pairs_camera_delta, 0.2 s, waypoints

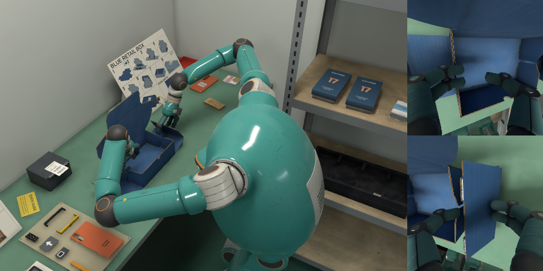R -168 -16 1821, -29 85 44, 42 -30 86, 51, tips 0 -33 129, 12 33 131, -12 36 132. L -284 107 1661, 4 46 89, 53 -76 37, 32, tips 0 25 130, 12 -25 131, -12 -23 130. Base. Camera 1201, -1 -78 -63

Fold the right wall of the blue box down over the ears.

R: position x=-17 y=-3 z=-29 rotation rx=+1.7 ry=-2.3 rz=+2.8 grip=-4 thumb thumb_x=+0 thumb_y=+0 thumb_z=+0 index index_x=+0 index_y=-2 index_z=+0 middle middle_x=+0 middle_y=-6 middle_z=-1 | L: position x=+0 y=+13 z=+7 rotation rx=+0.2 ry=+0.8 rz=-1.3 grip=+9 thumb thumb_x=+0 thumb_y=+1 thumb_z=+0 index index_x=+0 index_y=-13 index_z=+6 middle middle_x=+0 middle_y=-4 middle_z=+3 | base forward=+0 left=+0 turn_left=+0.0
